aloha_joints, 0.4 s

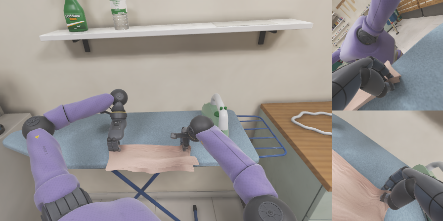R joints 126 -23 -93 46 -83 55 -151, 586 257 902, -8 13 -99, 70 71 4, 0, tips 18 28 105, 26 40 107, 7 40 107. L joints 13 107 14 102 141 -110 -113, 393 449 902, 1 1 -100, 71 70 1, 0, tips 16 -30 105, 26 -45 107, 7 -45 107. Torso joints 117. Camera 143 -130 1420, 58 63 -51, 72 -70 -5
[0.218, 1.859, 0.246, 1.780, 2.453, -1.918, -1.969, 0.00, 0.016, -0.030, 0.105, 0.026, -0.045, 0.107, 0.007, -0.045, 0.107, 2.198, -0.394, -1.619, 0.808, -1.445, 0.959, -2.630, 0.00, 0.018, 0.028, 0.105, 0.026, 0.040, 0.107, 0.007, 0.040, 0.107, 0.117]

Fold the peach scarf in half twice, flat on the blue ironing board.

[0.219, 1.859, 0.246, 1.781, 2.452, -1.919, -1.969, 1.00, 0.016, 0.012, 0.104, 0.026, -0.090, 0.107, 0.007, -0.092, 0.107, 2.198, -0.394, -1.619, 0.808, -1.445, 0.958, -2.631, 1.00, 0.017, -0.012, 0.103, 0.026, 0.093, 0.106, 0.007, 0.088, 0.107, 0.117]
